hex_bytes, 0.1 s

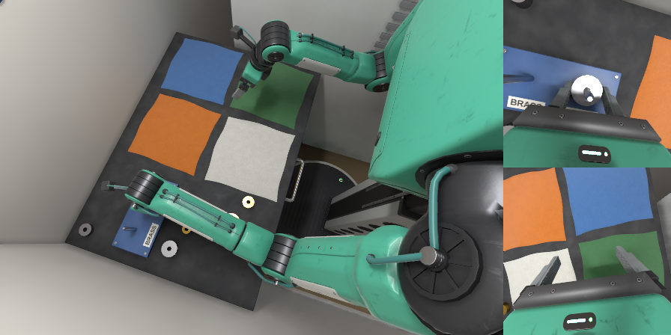R -26 657 496, -41 90 14, 34 1 94, 110. L -326 756 142, -37 92 10, 26 0 97, 58. Base. Camera 1606, 0 96 30, 100 0 0

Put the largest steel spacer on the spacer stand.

8008008008008008000007FB80180A800800800917800800800
